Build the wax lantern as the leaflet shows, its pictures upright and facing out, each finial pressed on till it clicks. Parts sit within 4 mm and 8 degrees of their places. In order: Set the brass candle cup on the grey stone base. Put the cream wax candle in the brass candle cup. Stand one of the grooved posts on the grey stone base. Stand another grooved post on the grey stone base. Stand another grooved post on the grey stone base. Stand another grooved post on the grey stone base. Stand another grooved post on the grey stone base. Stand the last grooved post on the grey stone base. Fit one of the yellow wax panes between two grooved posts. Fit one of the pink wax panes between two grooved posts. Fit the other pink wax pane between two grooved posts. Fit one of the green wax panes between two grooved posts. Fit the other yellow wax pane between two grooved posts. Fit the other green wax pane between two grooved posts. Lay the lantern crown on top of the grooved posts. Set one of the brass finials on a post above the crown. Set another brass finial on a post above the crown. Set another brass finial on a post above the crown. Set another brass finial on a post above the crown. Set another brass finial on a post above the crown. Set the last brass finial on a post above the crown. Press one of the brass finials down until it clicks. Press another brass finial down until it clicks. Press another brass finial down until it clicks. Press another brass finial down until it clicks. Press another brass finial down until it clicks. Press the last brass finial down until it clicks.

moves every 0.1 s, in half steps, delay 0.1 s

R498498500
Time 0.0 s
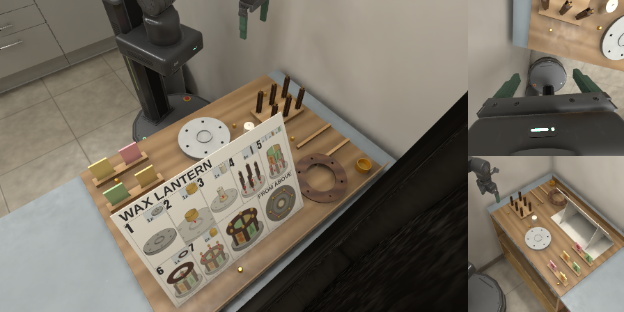C556 R518629462500600500444500417110e454531516

B504496495
B512488484
R500502498 B521479473
B523477470
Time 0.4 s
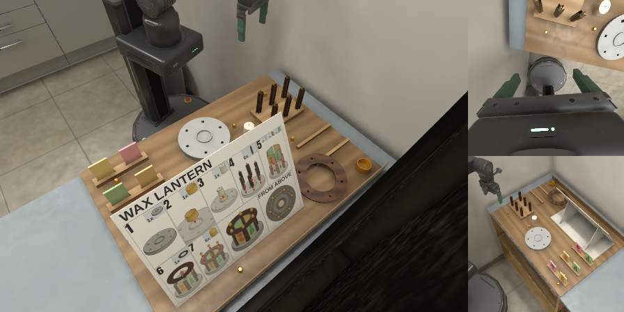C556 R516629455500600500441500419110e454531512

B517483479
B509492489
B510491487
B518484476
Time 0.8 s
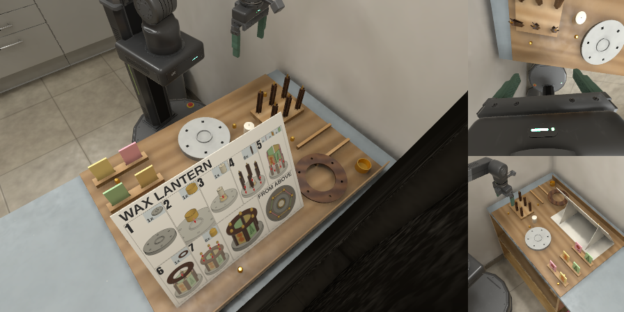C556 R512629439500600500436500423110e454531498

B524479470
B521482476
B511491487
B510493488
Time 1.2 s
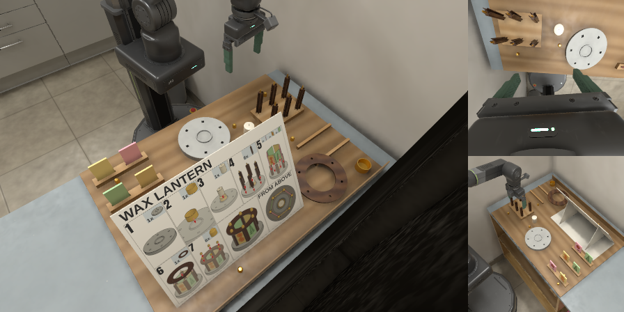C556 R508630420500600501431500428110e454531486

B517487479
B525481471
B523482474
B514490485
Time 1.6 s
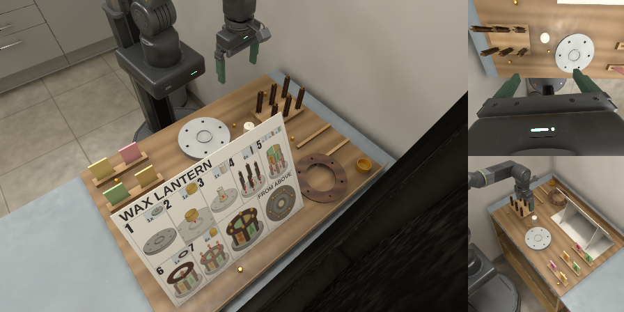C556 R503630406500600500426500432110e453531475

B510494489
B517490482
B526484472
B527484472
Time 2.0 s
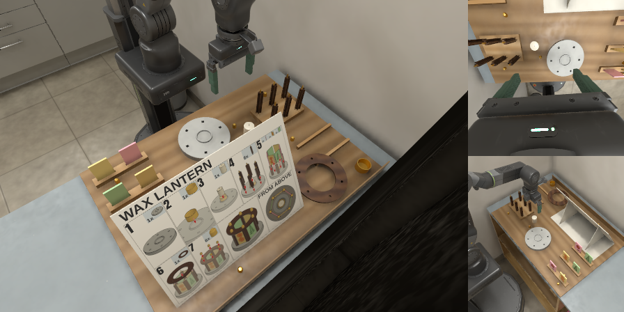C556 R500629396500600500423500436110e453531466

B516490483
hold
hold
hold
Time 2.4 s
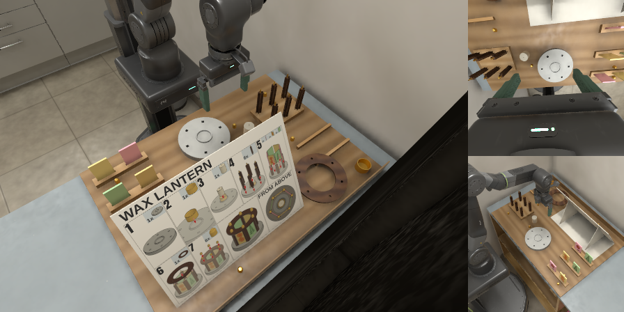C556 R496629384500600500420500439110e452531456

hold
hold
hold
R498498502
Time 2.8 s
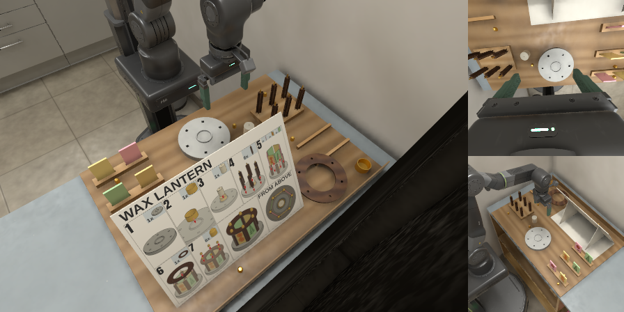C556 R496629385500600500420500439110e452531456

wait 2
R502468494500506500500
R510438480498516498500
R525434448496542496500
R541446413496568494500
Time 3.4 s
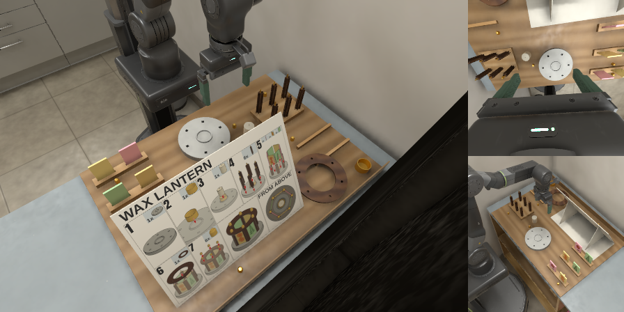C556 R497623383500600500417500444110e452531456

R552464391496584492500
R556476385494588490500
R556482385496590488500
R554480383496590486500
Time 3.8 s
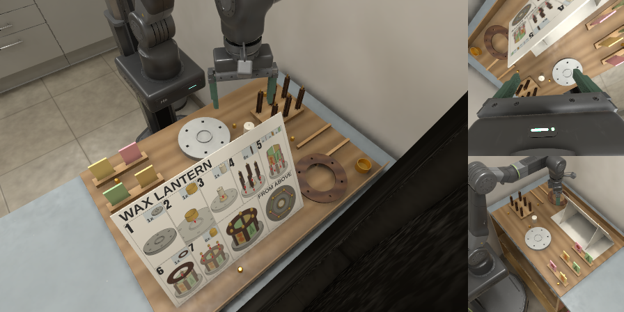C556 R508614361504600495400504498110e461537443

R554480383498590486500
R554482389498588486500
R545488407498574486500
R533494432498554488500
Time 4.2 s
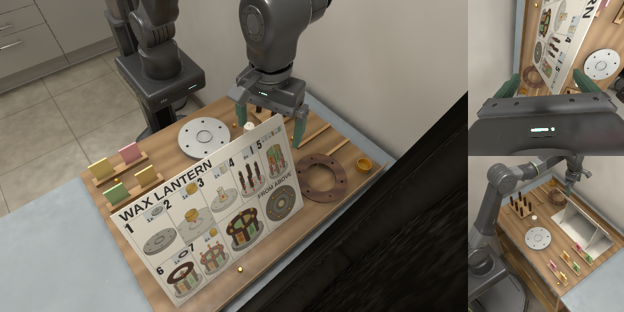C556 R520610336508599489421513560110e473550425

R517496464498530492500
hold
hold
hold
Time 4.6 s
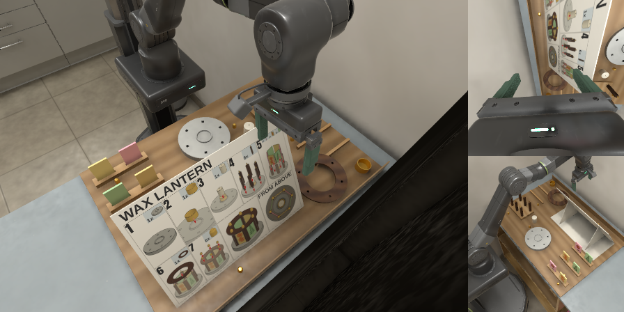C556 R525610326511598486440517578110e477557418

hold
hold
hold
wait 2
R524512516498484502500
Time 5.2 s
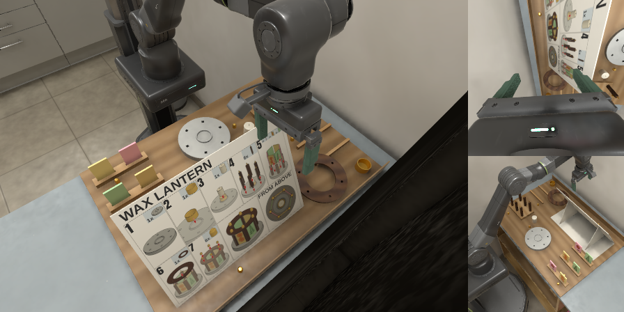C556 R525610326511598486440518578110e477557418

R554530531494468504500
R583550543492454506500
R595562549490446506460
R599570551490442506460
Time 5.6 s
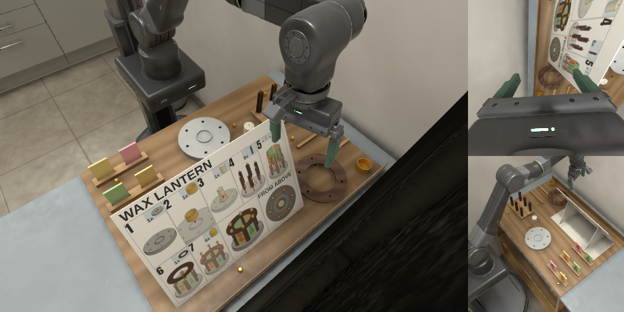C556 R538618333511598485421518559110e481557421

R599570553490442506460
R601570553490442506460
R601570553488442506478
R599570553488442508500
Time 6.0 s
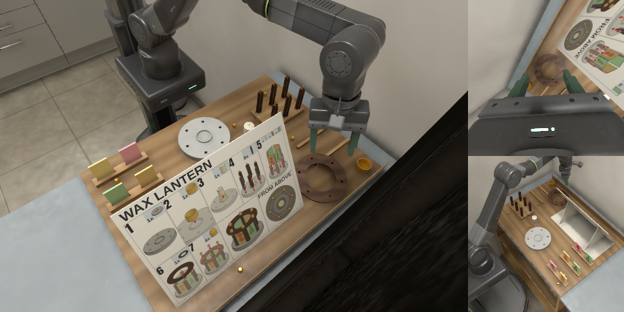C556 R560633344513598483403517518070e492562425

R599570553488442508500
R601570551488442508500
R599570551488444508500
R599570551488444508500
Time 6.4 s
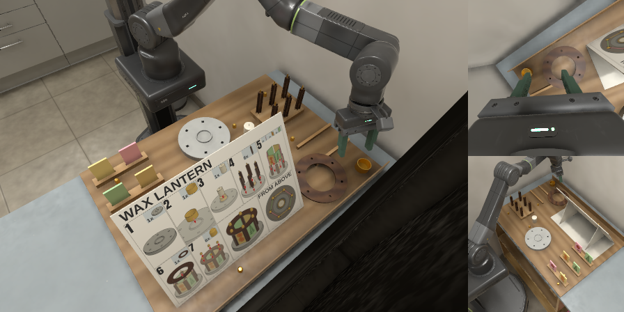C556 R582649355515597480404509474063e505572429

R595572549488446508500
R571578537490458506500
R544582523494472504500
R518564510
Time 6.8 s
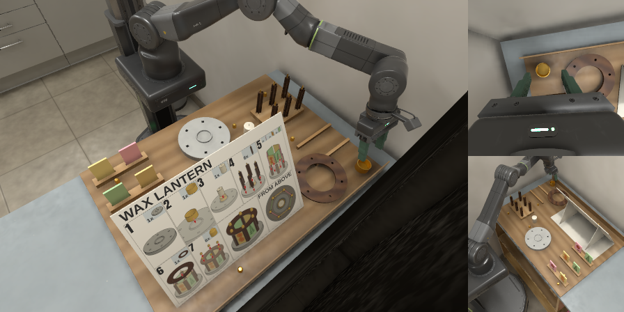C556 R600666364516596478418500442063e518587432

R504540504
R496516500500500498500
hold
hold
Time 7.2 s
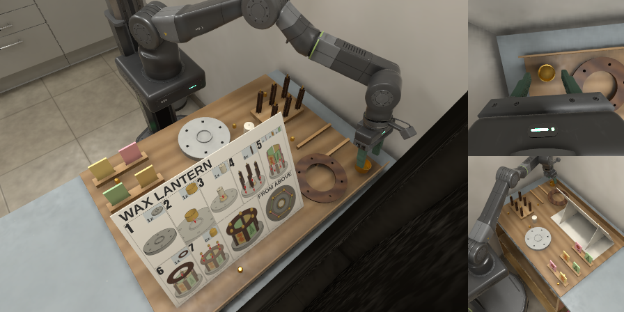C556 R602674365517596478421500439063e521592432

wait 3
R496496500
R494496500
hold
hold
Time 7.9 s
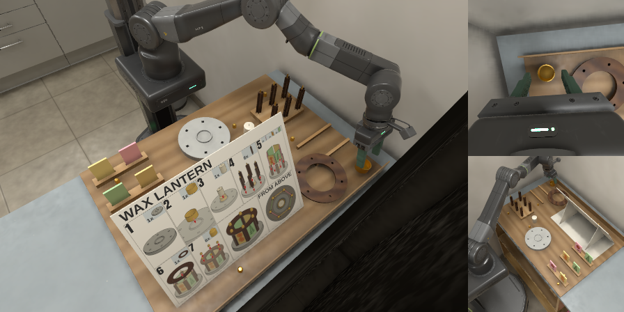C556 R601674365517596478420500439063e521592432

hold
R502512498
R504528496
R502536498
R498530500
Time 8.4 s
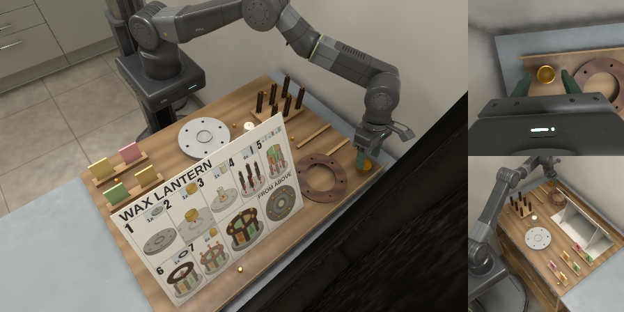C556 R602677364517596478420500439063e522594431

R496520500
R498512500
hold
hold
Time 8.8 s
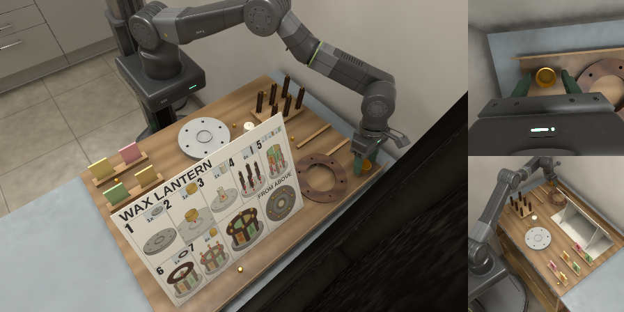C556 R602682364517596478420500439063e523597431

R498496500500500500475
hold
hold
hold
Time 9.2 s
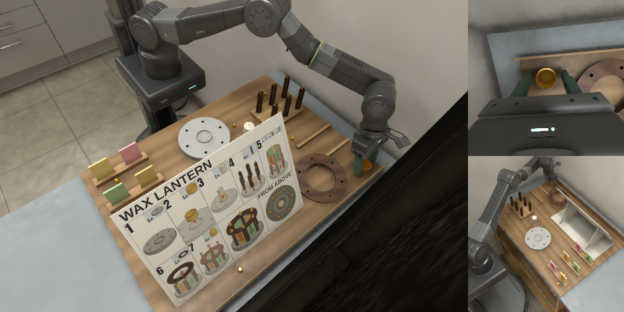C556 R602682364516596478420500439063e523597431

hold
hold
hold
R496498500500500500495
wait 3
R498476502
R492456502
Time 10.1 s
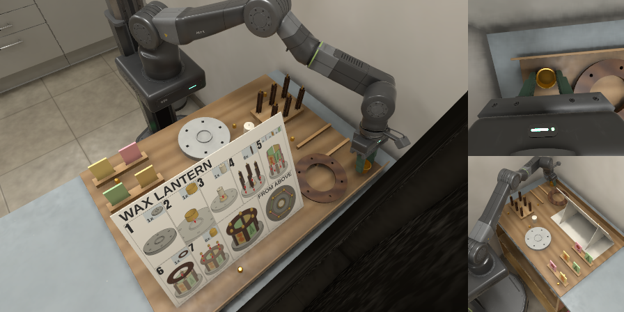C556 R602682364516596478420500439041e523597431

R460448509
R424458517
R396470524
R382486528
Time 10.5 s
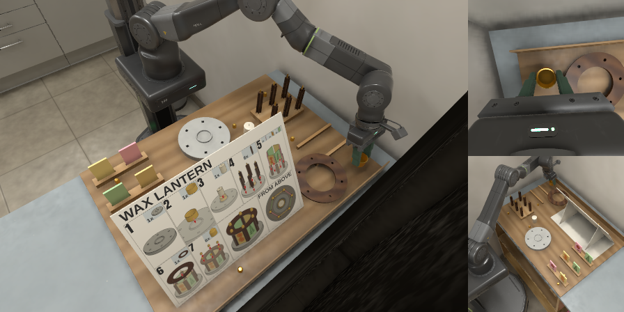C556 R594674366517596478420500439041e517584433

R376494528
R376494526
R376492528
R374492528
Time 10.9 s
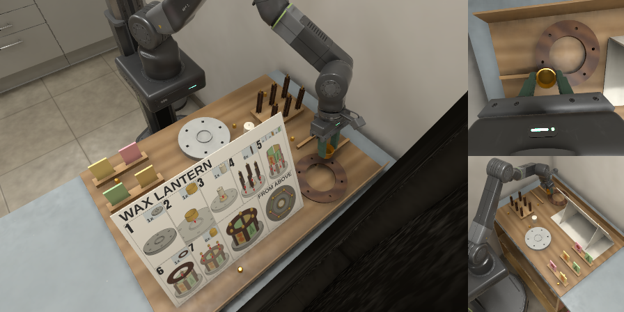C556 R569672371517596478421500439041e502564436

R376494528
R376494528
R376494528
R376494528
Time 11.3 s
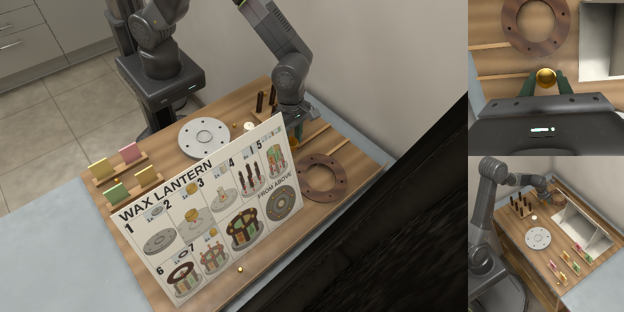C556 R542671377517596478421500439041e488550440

R378494528
R378492528
R378492528
R378494528
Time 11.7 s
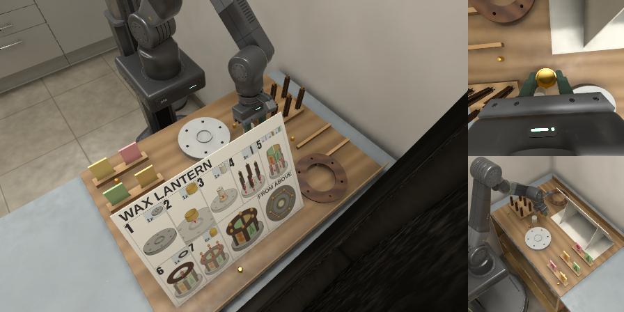C556 R516669383517596478421500439041e473541444

R378494528
R380494528
R392498524
R412504519
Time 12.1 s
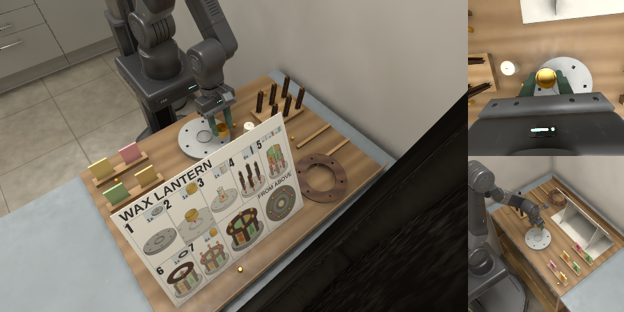C556 R490668389517596478421500439041e459535448

R450514513
R482520504
R498516500
hold
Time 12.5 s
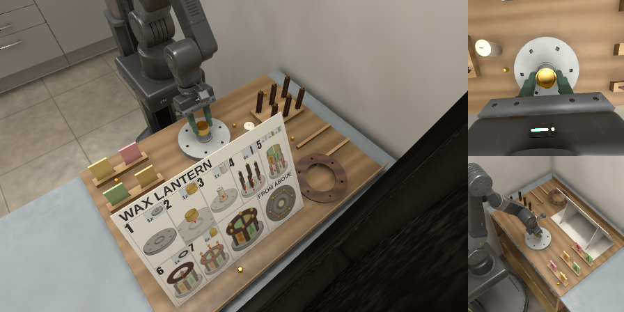C556 R478671392517596478420500439041e455534448

hold
hold
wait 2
R502500502
hold
